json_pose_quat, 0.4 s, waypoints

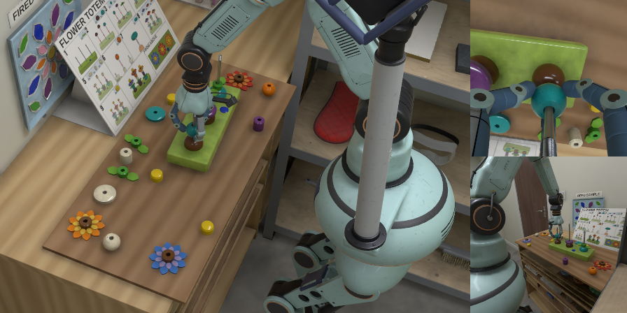R 398 93 109, -1 -1 -100, 20 98 -1, 34, tips 0 -25 146, 22 13 146, -22 12 146. Base. Camera -184 1170 1378, 26 -62 -74, -88 -47 8
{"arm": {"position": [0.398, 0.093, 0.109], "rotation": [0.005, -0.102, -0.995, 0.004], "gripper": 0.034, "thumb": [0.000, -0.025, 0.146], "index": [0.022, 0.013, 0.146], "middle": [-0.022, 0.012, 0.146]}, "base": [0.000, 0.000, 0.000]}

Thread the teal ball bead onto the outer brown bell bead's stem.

{"arm": {"position": [0.398, 0.093, 0.096], "rotation": [0.003, -0.102, -0.995, 0.003], "gripper": 0.019, "thumb": [0.000, -0.018, 0.144], "index": [0.013, 0.008, 0.142], "middle": [-0.014, 0.008, 0.143]}}
